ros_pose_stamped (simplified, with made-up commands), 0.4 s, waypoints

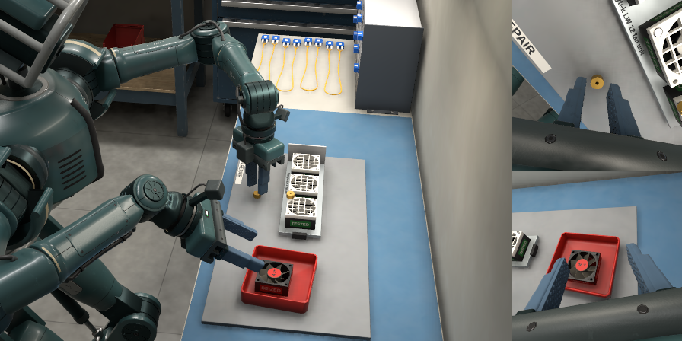R 483 -214 135, 80 20 -57, 24 -97 0, 68. L 463 94 43, 1 0 -100, 72 -70 0, 26. Base. Camera 563 -1094 917, -7 81 -58, 99 10 2
right_pose: {position: {x: 0.4832, y: -0.2138, z: 0.1355}, orientation: {x: -0.880, y: -0.109, z: -0.459, w: 0.055}}
right_gripper: {position: 0.0682}
left_pose: {position: {x: 0.4629, y: 0.0943, z: 0.0429}, orientation: {x: 0.921, y: 0.390, z: 0.003, w: 0.001}}
left_gripper: {position: 0.0258}
base: {forward: 0.0000, left: 0.0000, turn_left: 0.000}

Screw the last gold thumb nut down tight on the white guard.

right_pose: {position: {x: 0.4829, y: -0.2138, z: 0.1357}, orientation: {x: -0.880, y: -0.109, z: -0.459, w: 0.055}}
left_pose: {position: {x: 0.4638, y: 0.0942, z: 0.0239}, orientation: {x: 0.921, y: 0.389, z: 0.003, w: 0.001}}
base: {forward: -0.0002, left: -0.0001, turn_left: 0.000}
